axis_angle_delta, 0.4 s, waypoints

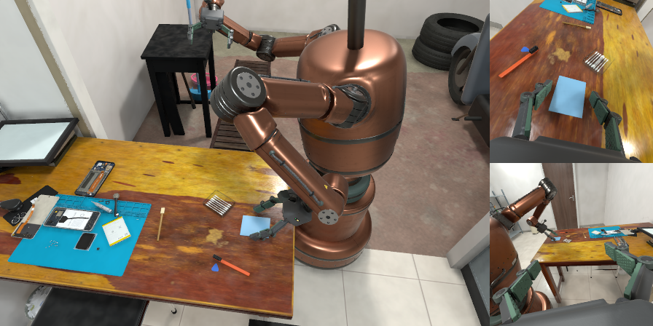R 604 -125 291, -11 96 -27, 98 15 13, 138. L 344 500 29, 72 0 -70, 0 -100 0, 90. Camera 317 1023 842, 9 -68 -72, -99 -13 0

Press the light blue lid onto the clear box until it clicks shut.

right position: 0.0 0.0 0.0
left position: 0.0 0.0 -0.8; rotation: -0.18 0.95 -0.27 0.3
